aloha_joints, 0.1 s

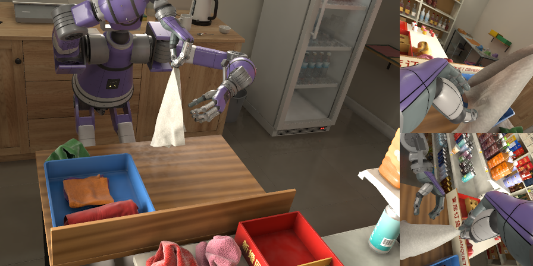R joints 158 10 -78 75 92 -86 16, 519 73 431, 23 -20 -95, 65 76 0, 0, tips 14 44 125, 22 51 126, 3 50 125, -13 47 122. L joints 111 71 -69 104 131 -44 27, 527 157 266, -19 -86 -47, -98 22 0, 40, tips 15 -19 124, 21 -74 125, 4 -74 125, -13 -75 122. Torso joints 339. Base. Camera 1634 -404 927, -75 41 -52, 39 91 16
[1.945, 1.239, -1.202, 1.810, 2.282, -0.776, 0.480, 0.42, 0.015, -0.019, 0.124, 0.021, -0.074, 0.125, 0.004, -0.074, 0.125, -0.013, -0.075, 0.122, 2.758, 0.177, -1.355, 1.317, 1.613, -1.495, 0.272, 0.00, 0.014, 0.044, 0.125, 0.022, 0.051, 0.126, 0.003, 0.050, 0.125, -0.013, 0.047, 0.122, 0.339, 0.000, 0.000, 0.000]

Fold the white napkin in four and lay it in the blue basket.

[1.945, 1.240, -1.202, 1.809, 2.283, -0.777, 0.479, 0.41, 0.015, -0.019, 0.124, 0.021, -0.074, 0.125, 0.004, -0.074, 0.125, -0.013, -0.075, 0.122, 2.758, 0.177, -1.355, 1.317, 1.613, -1.496, 0.272, 0.00, 0.017, 0.062, 0.117, 0.020, 0.039, 0.121, 0.004, 0.045, 0.123, -0.013, 0.047, 0.122, 0.339, 0.000, 0.000, 0.000]
